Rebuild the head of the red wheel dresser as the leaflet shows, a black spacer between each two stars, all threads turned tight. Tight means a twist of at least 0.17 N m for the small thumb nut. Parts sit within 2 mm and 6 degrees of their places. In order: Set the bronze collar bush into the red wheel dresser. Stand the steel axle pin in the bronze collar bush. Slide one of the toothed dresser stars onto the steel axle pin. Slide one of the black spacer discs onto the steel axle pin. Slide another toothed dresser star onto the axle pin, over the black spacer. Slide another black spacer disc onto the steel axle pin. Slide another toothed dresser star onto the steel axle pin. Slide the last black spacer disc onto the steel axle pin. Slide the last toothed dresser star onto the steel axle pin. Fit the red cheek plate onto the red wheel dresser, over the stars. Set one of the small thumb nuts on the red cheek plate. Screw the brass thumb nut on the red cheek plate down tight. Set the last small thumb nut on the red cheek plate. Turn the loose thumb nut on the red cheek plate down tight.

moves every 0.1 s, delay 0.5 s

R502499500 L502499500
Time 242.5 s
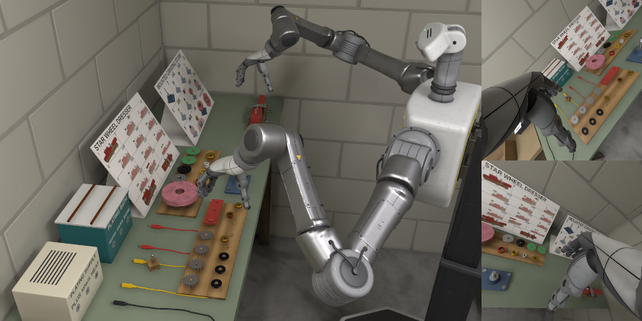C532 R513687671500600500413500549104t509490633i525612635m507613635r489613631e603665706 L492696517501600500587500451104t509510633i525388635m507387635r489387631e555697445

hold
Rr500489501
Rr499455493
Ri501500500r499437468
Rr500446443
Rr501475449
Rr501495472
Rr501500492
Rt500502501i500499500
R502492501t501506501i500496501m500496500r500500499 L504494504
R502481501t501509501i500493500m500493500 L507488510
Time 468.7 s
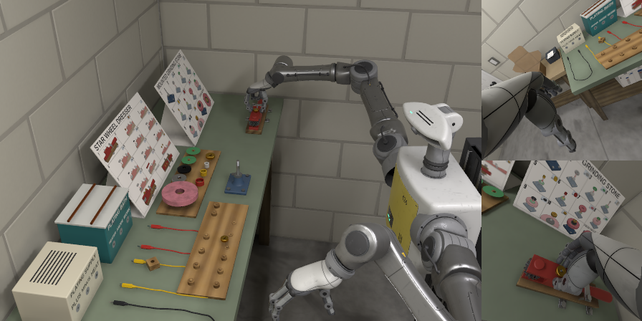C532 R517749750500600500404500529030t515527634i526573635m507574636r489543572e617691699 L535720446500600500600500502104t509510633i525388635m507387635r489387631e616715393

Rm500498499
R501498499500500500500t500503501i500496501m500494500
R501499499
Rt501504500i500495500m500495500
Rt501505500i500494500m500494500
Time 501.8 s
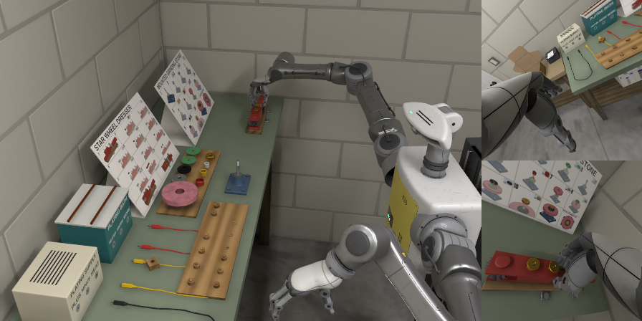C532 R520749766500600499417500556028t515529634i526573636m507572635r489544571e611693699 L535720446500600500600500502104t509510633i525388635m507387635r489387631e616715393

hold
Rt500498500
Rt500499500
hold
R501498499
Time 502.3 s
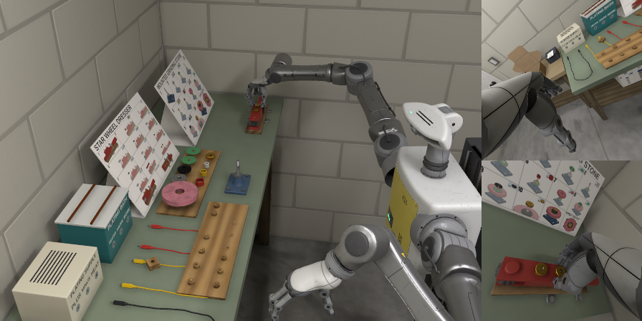C532 R519749761500600500417500556027t515529634i525573635m507573635r489544571e614692699 L535720446500600500600500502104t509510633i525388635m507387635r489387631e616715393

R498498495
R496498490
R502498485
R510498487
R519498504
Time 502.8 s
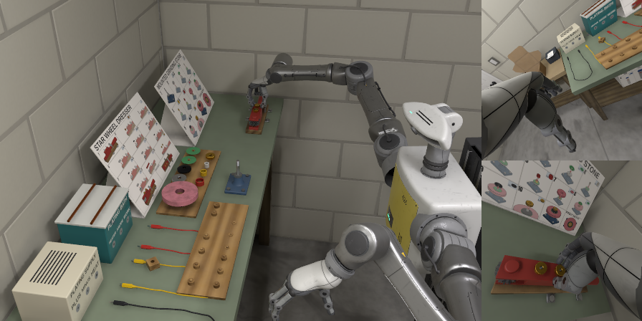C532 R519749761500600500417500556028t515529634i525573635m507573635r489544571e614692699 L535720446500600500600500502104t509510633i525388635m507387635r489387631e616715393

R521499521m500492498
R504499528m499487497
R486499524i498492499m499489497e461511499
R474499500i499494499m500498500
R477498477i500499500m500502501
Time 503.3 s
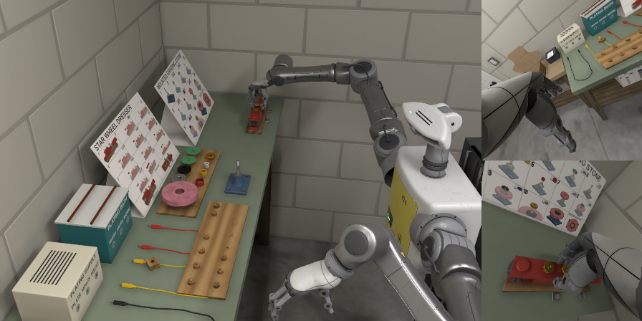C532 R520748757500600500417500556033t515529634i525573635m507582637r489544571e617690699 L535720446501600500600499502104t509510633i525388635m507387635r489387631e616715393

R498498469
R518497475t502509499
R529498500t501503500
R525499522
R505500530m499488497
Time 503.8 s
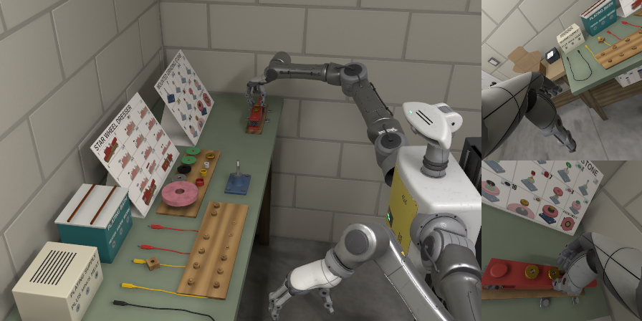C532 R517749764501600499417501556033t514522635i525572635m507570635r489544571e608693698 L534720447500600500600500502104t509510633i525388635m507387635r489387631e616715394

R486500524t500499500m500490497
R475499499i499495499m500498499
R478498477i500499500m500501501
R498497469m500502501
R518497476t502509499i500501500
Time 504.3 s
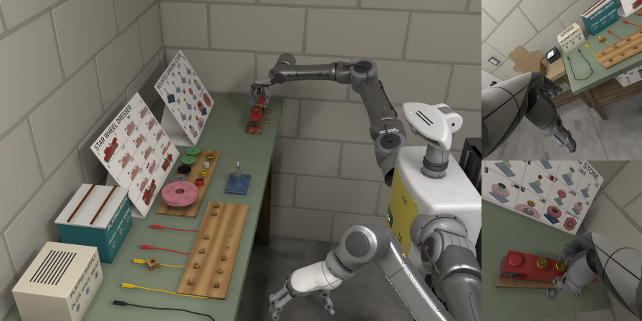C532 R522748762500600500417500555032t515529634i527580637m507576636r489544571e617690699 L535721446500600500600500502104t509510633i525388635m507387635r489387631e617715393

R529498500t501504500
R525500521t500501500
R505501530m498489497
R486500524i498494499m499489497
R475499499i499495499m500498499
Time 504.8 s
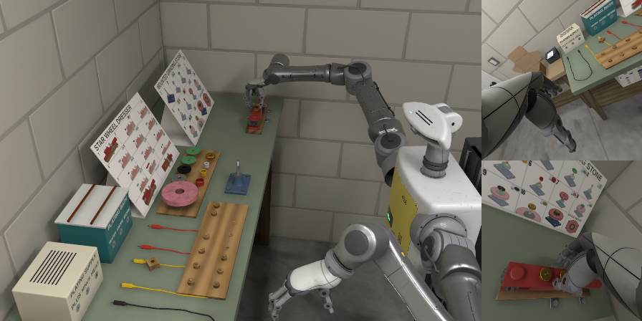C532 R517748757501600500417500556029t515527634i525572636m507572636r489544571e612692699 L534721446501600500600499502104t509510633i525388635m507387635r489387631e616715394

R478498478i500499500m500501500
R498497470
R518497475t502509499
R529498499t501503499
R525499521t500501500
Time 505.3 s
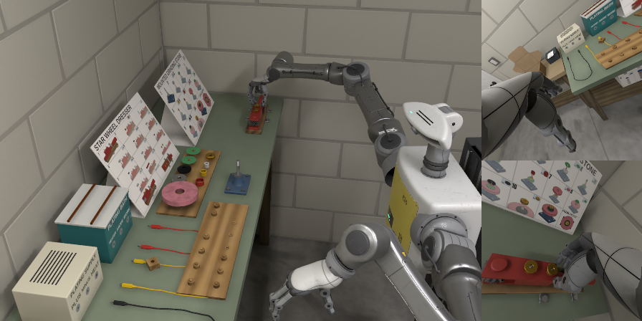C532 R519749766500600499417501556027t515529634i525573635m506571635r489544571e610692698 L535720447500600500600500502104t509510633i525388635m507387635r489387631e616715393

R505501530m499488498
R486500524t500499500m500489498e461509498
R475499499i499495499m500498500
R477497478i500499500m500501500
R498497470
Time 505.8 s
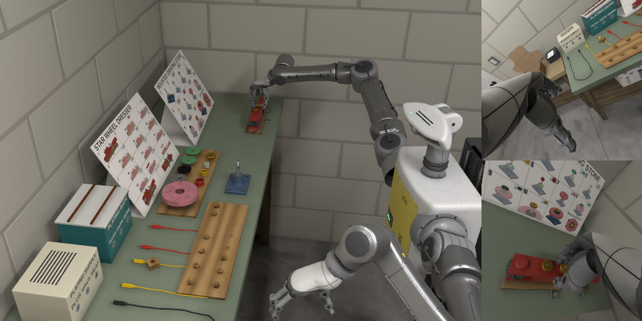C532 R521748758500600500417500555034t515529634i526575636m507583637r489544571e618690699 L535721446500600500600500502104t509510633i525388635m507387635r489387631e617715393

R518497475t502509499
R529498500t501504500
R525499522t500501500
R506501530m499489497
R486500524m499490498
